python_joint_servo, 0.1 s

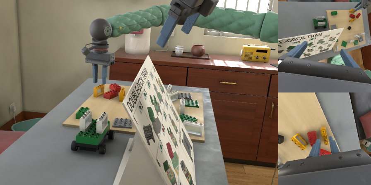R joints 97 40 -103 80 -84 82 -19, 928 -278 74, 0 0 -100, 85 -53 0, 29. L joints 96 60 -72 103 105 -83 6, 789 305 349, 26 -43 -87, -67 -73 16, 110. Torso joints 602. Base. Camera 997 1031 440, -17 -94 -30, -99 16 5
right.servo_j([1.695, 0.695, -1.793, 1.392, -1.458, 1.437, -0.333])
right.gripper.move(0.029)
left.servo_j([1.674, 1.044, -1.252, 1.791, 1.833, -1.443, 0.098])
left.gripper.move(0.110)
torso.move(0.602)
base.move(0.000, 0.000, 0.000)

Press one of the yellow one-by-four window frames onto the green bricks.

right.servo_j([1.694, 0.694, -1.794, 1.390, -1.459, 1.437, -0.331])
